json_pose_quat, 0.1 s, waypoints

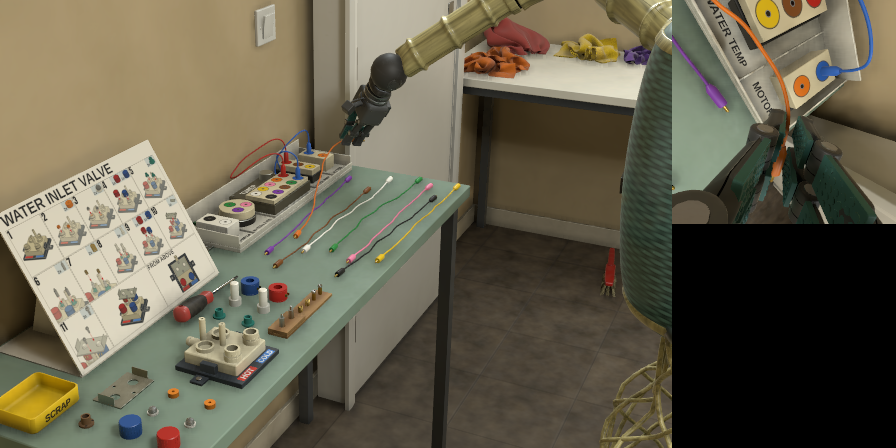R 938 -522 104, 51 -23 -83, 57 -63 53, 10. Base. Camera -23 1583 906, 39 -82 -41, -90 -43 0
{"arm": {"position": [0.938, -0.522, 0.104], "rotation": [0.216, 0.880, 0.374, 0.199], "gripper": 0.010}, "base": [0.000, 0.000, 0.000]}

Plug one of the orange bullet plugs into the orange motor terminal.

{"arm": {"position": [0.949, -0.520, 0.111], "rotation": [0.245, 0.889, 0.233, 0.309], "gripper": 0.000}}
